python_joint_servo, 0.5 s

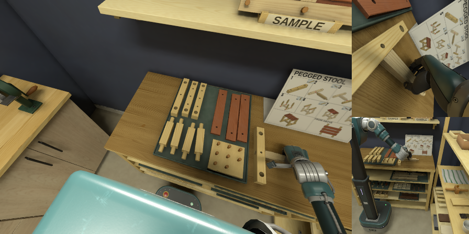R joints -17 46 -1 101 14 -45 13, 435 -434 892, 4 -37 -93, 100 5 2, 32, tips 15 24 124, 21 71 126, 4 71 125, -13 67 122, -28 68 110. Torso joints 878. Base. Head 18 60. Camera 115 15 1583, 48 16 -86, 31 -95 0
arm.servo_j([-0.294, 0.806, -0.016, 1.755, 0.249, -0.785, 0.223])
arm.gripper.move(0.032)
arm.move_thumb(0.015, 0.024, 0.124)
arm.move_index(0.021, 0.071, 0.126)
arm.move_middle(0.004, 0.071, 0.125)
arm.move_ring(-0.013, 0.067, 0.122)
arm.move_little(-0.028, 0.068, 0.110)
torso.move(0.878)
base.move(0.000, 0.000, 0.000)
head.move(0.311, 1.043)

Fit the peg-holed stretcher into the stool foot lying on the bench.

arm.servo_j([-0.293, 0.808, -0.016, 1.755, 0.252, -0.787, 0.223])
arm.gripper.move(0.036)
arm.move_thumb(0.015, 0.022, 0.124)
arm.move_index(0.021, 0.073, 0.126)
arm.move_middle(0.004, 0.074, 0.125)
arm.move_ring(-0.012, 0.070, 0.122)
arm.move_little(-0.028, 0.070, 0.109)
